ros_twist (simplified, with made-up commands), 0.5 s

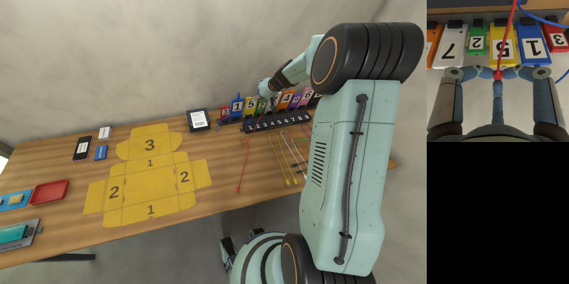R 640 -195 971, 57 1 -82, 43 85 31, 15, tips 0 -16 132, 14 9 132, -13 7 131. Base. Camera 43 192 1509, 56 -14 -82, -24 -97 0

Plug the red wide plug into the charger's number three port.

twist: {linear: {x: 0.048, y: -0.002, z: -0.028}, angular: {x: -0.02, y: 0.00, z: 0.03}}
gripper: {position: 0.011}
thumb: {thumb_x: 0.000, thumb_y: -0.002, thumb_z: 0.000}
index: {index_x: 0.000, index_y: 0.000, index_z: 0.000}
middle: {middle_x: 0.000, middle_y: 0.000, middle_z: 0.000}
cmd_vel: {linear: {x: 0.000, y: 0.000}, angular: {z: 0.000}}
